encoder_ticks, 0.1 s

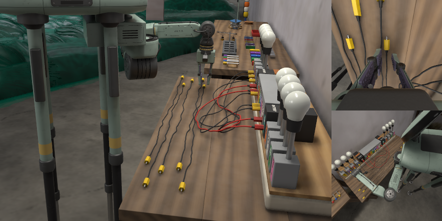R joints -93 97 83 113 -99 -94 -87, 591 264 46, 0 0 -100, 92 -40 0, 25. Torso joints 592. Base. Camera -55 -1389 588, 25 90 -37, 97 -26 2
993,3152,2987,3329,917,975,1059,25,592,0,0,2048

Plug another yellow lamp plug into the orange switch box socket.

993,3152,2987,3329,917,975,1060,22,592,0,0,2048
